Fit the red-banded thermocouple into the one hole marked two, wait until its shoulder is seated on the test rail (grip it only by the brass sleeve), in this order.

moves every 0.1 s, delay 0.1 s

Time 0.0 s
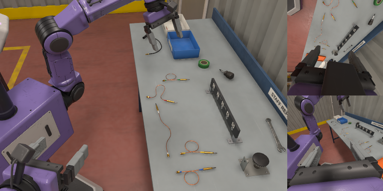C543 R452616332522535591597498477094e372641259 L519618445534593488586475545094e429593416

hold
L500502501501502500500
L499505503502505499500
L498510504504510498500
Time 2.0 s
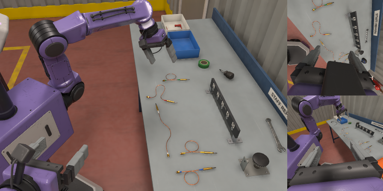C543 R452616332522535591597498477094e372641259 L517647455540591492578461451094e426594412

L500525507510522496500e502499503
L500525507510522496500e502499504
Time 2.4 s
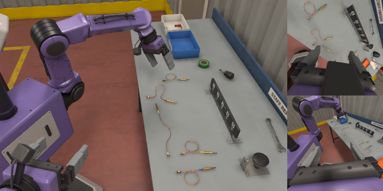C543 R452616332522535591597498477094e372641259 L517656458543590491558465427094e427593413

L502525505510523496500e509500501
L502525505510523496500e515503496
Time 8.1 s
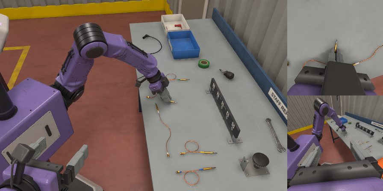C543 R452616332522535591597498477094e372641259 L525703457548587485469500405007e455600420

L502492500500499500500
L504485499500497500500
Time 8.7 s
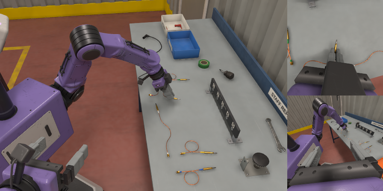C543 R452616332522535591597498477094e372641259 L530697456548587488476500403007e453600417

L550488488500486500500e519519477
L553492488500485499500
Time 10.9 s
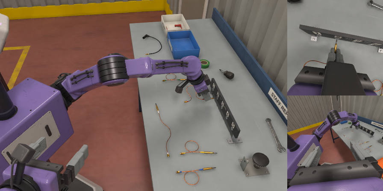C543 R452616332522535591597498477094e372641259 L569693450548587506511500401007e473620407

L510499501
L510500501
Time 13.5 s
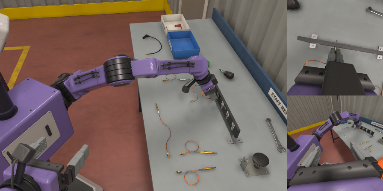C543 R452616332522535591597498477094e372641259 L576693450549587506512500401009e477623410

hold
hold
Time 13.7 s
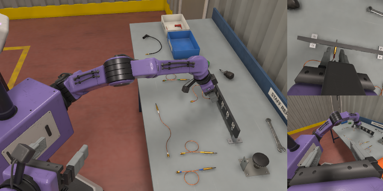C543 R452616332522535591597498477094e372641259 L575693450549587506512500401030e477623410

L500499500500500500506
L497495499
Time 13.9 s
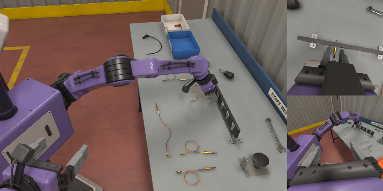C543 R452616332522535591597498477094e372641259 L575693450548587506512500401030e477623410

L494490499500500500515
L489482499e490491492
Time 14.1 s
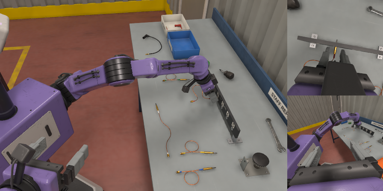C543 R452616332522535591597498477094e372641259 L575693450548587506512500401036e476623410

L484475499500500500520
L478468498500500499500
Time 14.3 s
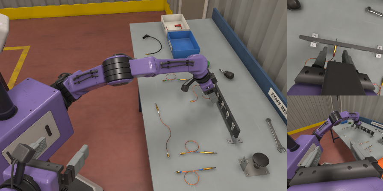C543 R452616332522535591597498477094e372641259 L574691450548587506512500401051e475622409

L473464496500500499515
L472463497
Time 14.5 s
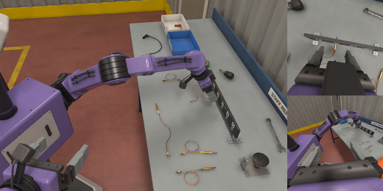C543 R452616332522535591597498477094e372641259 L571686450549587506512500401071e472619408

L473466497500500500508
L477473498
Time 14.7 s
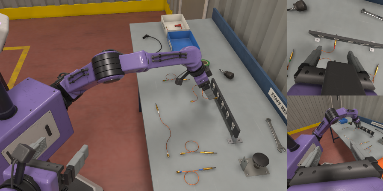C543 R452616332522535591597498477094e372641259 L566680449550587506512500401086e467615406

L482481498
L489488499
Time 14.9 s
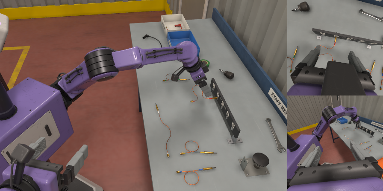C543 R452616332522535591597498477094e372641259 L562675449550587506512500401094e463612405

hold
hold
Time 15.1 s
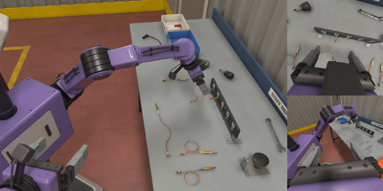C543 R452616332522535591597498477094e372641259 L559672449549587506512500401094e461610404

hold
hold
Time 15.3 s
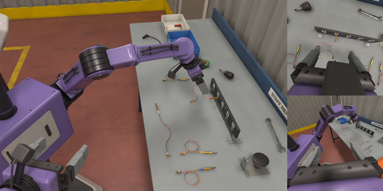C543 R452616332522535591597498477094e372641259 L559672449549587506512500401094e461610404

hold
hold
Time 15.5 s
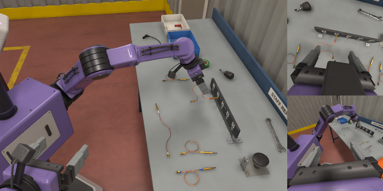C543 R452616332522535591597498477094e372641259 L559672449549587506512500401094e461610404

hold
hold
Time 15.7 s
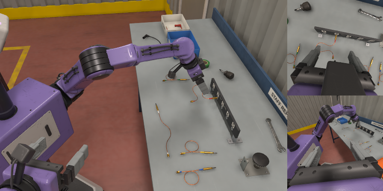C543 R452616332522535591597498477094e372641259 L559672449549587506512500401094e461610404

hold
hold
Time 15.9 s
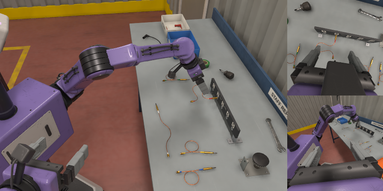C543 R452616332522535591597498477094e372641259 L559672449549587506512500401094e461610404

hold
hold
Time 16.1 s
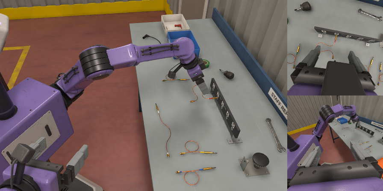C543 R452616332522535591597498477094e372641259 L559672449549587506512500401094e461610404

hold
hold
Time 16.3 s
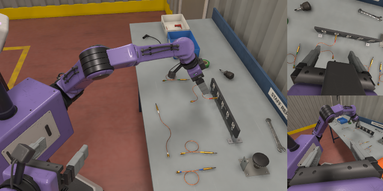C543 R452616332522535591597498477094e372641259 L559672449549587506512500401094e461610404

hold
hold
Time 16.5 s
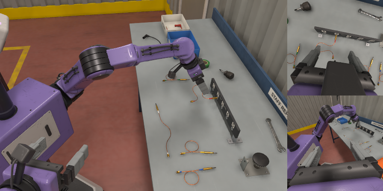C543 R452616332522535591597498477094e372641259 L559672449549587506512500401094e461610404

hold
hold
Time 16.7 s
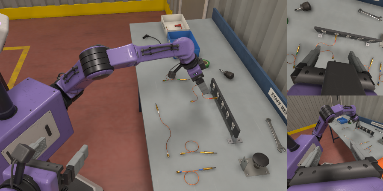C543 R452616332522535591597498477094e372641259 L559672449549587506512500401094e461610404

done
